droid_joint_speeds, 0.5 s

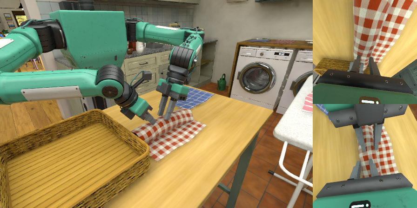R joints 73 40 -82 97 -83 60 -37, 606 -75 73, 2 57 -82, 100 -3 1, 26. L joints 82 22 -89 85 96 -66 -32, 631 -25 80, -2 -41 -91, 100 -4 -1, 26. Torso joints 583. Base. Camera 985 -371 380, -67 59 -46, 67 74 -3

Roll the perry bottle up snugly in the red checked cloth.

[0.03, -0.23, 0.07, -0.54, 0.13, 0.13, -0.32, 0.79, -0.02, 0.00, -0.01, 0.00, -0.02, 0.01, 0.00, 0.76, 0.000, 0.000, 0.000, 0.000]
